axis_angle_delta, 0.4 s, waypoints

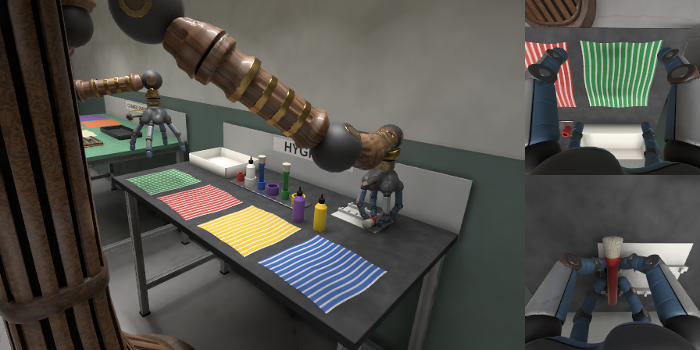R 778 -409 34, 0 0 -100, 73 69 0, 37, tips 0 -29 179, 29 0 179, 0 28 179, -30 0 179. L 420 451 169, 0 0 -100, -71 71 0, 195, tips 0 110 179, 110 0 179, 0 -110 179, -110 0 179. Base. Camera -211 -835 529, 67 67 -33, 71 -70 2

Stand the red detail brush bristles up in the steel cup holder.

right gripper: 2.9; thumb: 0.0 0.3 -0.1; index: -0.4 -0.1 -0.2; middle: -0.1 -0.5 -0.2; ring: 0.3 0.0 -0.1
left position: 0.0 0.1 0.0
base: 0.0 0.0 0.0
